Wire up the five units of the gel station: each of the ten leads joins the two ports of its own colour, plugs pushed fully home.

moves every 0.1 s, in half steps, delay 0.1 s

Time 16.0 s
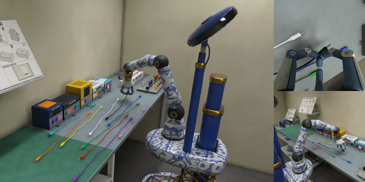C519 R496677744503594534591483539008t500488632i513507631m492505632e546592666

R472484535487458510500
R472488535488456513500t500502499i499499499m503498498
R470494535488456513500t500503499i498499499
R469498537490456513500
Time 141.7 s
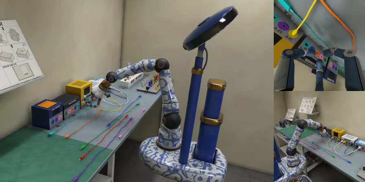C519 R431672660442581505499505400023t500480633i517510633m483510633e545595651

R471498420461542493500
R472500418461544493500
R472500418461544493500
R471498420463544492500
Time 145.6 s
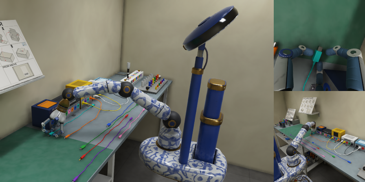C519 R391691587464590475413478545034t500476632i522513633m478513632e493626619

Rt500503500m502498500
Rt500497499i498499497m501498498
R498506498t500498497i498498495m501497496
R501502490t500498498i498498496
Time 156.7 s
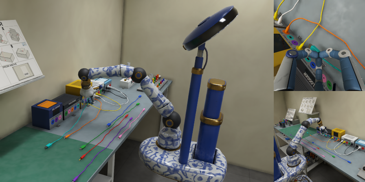C519 R433670662506590543488544411004t500488631i508503632m491504632e510608634

hold
B500496500
B500485500
R502498502 B500470500
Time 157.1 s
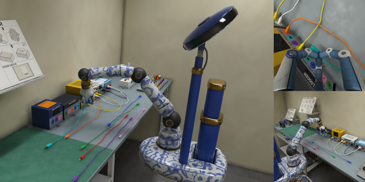C519 R433670663506590543488544411004t500488631i508503632m491504632e510608635

Rt500500501 B500459500
B500454499
Rm505499498 B500457499
Rt500501500i495499498 B500466500
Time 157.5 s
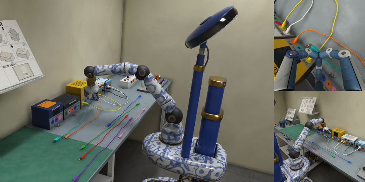C519 R439669681506590543488544411004t500489631i508503632m491504632e516608650

B500480500
Rm505499497
hold
hold
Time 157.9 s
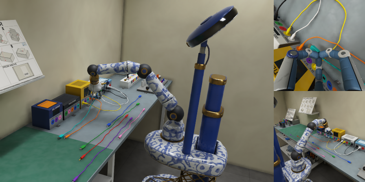C519 R442670688506590543488543411003t500490631i508503633m491503633e519608660

hold
Ri495499497
hold
hold
R502502504498490502500
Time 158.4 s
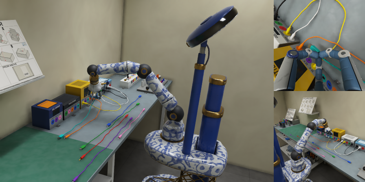C519 R442669688506590543488544411003t500490631i508503633m491503633e519608659

R501504508496476502500
R503504510496464503500
R502506514495454505500
R504506517497450508500
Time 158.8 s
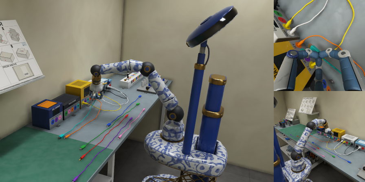C519 R442671689498591541503541409003t500490631i508503633m491503633e524604661

R504506517499450508500
R504506517501450508500
R504508517503450508500
R504508517505450509500
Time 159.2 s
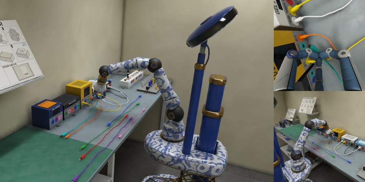C519 R442673693476591535539542418003t500490631i508503633m491503633e535598664

R504508517509450511500
R502510516511452511500
R502510516513454512500
R500512518516454514500
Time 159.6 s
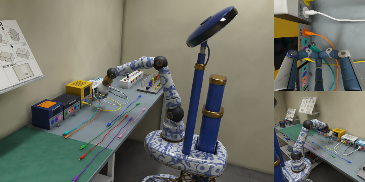C519 R442674696459586529560550437003t500490631i508503633m491503633e544594667

R498514520516456514500
R490520517513466510500
R482526516509478507500
R481524510505490505500
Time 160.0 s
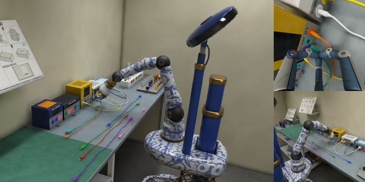C519 R440678700443579523571561465003t500490631i508503633m491503633e549594671

R485516506
R492508503
R496504502
hold
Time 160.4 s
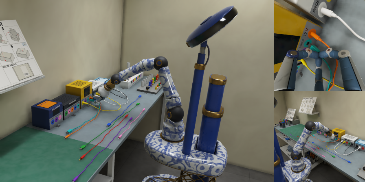C519 R437682702441578522571563469003t500490631i508503633m491503633e546596674

hold
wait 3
R500500502500498500500
R498500502500496500500
R496502502500496500500
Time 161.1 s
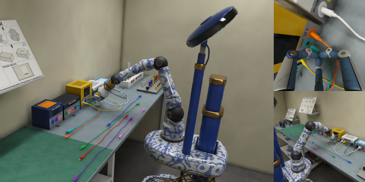C519 R437682702441577522571563470003t500490631i508503633m491503633e545597674

R494502501502494498500
R492500503
R491500505
R492500503
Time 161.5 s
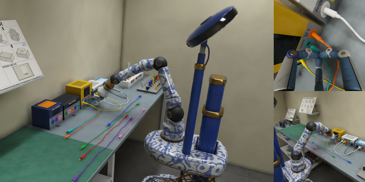C519 R435682702441578521573563473003t500490631i508503633m491503633e545598676

R492500503
hold
Ri495498497
hold
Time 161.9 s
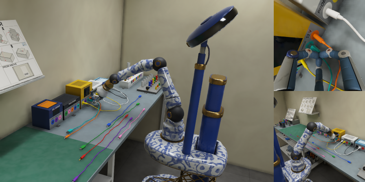C519 R434682703441578521573563473003t500490631i508504633m491504633e544598677

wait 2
R492500503
R485500506
R481500506
R481500506500500502500
R485500504
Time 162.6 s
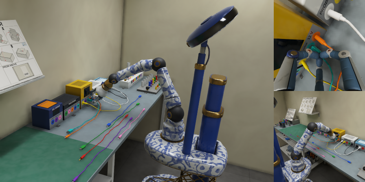C519 R433682703441578521573563473004t500491630i508506633m491506633e542600678

Rt500500501
hold
hold
R485502506t500503498i491492493m510492493
R479502508t500507495i486489488m515489488
